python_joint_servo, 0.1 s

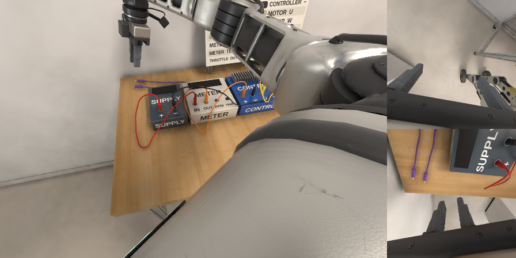R joints 81 32 -69 50 90 -90 116, 601 -245 172, 5 31 -95, -99 17 0, 24. L joints -25 66 52 127 84 -111 11, 294 429 216, 20 -3 -98, -15 -99 0, 110. Torso joints 476. Base. Head -43 54. Camera 94 -49 479, 43 -39 -81, -68 -74 0
right.servo_j([1.420, 0.565, -1.201, 0.871, 1.577, -1.570, 2.027])
right.gripper.move(0.024)
left.servo_j([-0.430, 1.155, 0.900, 2.210, 1.459, -1.938, 0.187])
left.gripper.move(0.110)
torso.move(0.476)
base.move(0.000, 0.000, 0.000)
head.move(-0.745, 0.949)

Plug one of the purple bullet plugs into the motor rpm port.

right.servo_j([1.398, 0.569, -1.157, 0.794, 1.593, -1.499, 2.068])
